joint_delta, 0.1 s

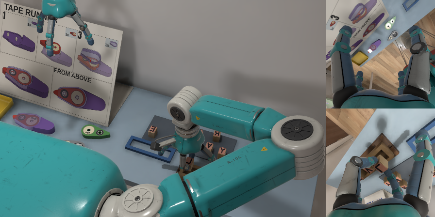R joints 88 71 -89 126 -90 77 -105, 372 -265 873, -1 -8 -100, 100 -4 0, 22, tips 0 -18 123, 82 0 119, 0 18 123, -81 0 119. L joints 122 46 -84 83 -57 97 -27, 450 105 1140, 0 0 -100, 0 -100 0, 126, tips 0 73 123, 73 0 123, 0 -73 123, -73 0 123. Torso joints 385. Camera -290 -435 1809, 64 24 -73, 35 -94 0

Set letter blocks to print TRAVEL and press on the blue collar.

R489493495496486493504485t500505498i500500500m500492497r500500500
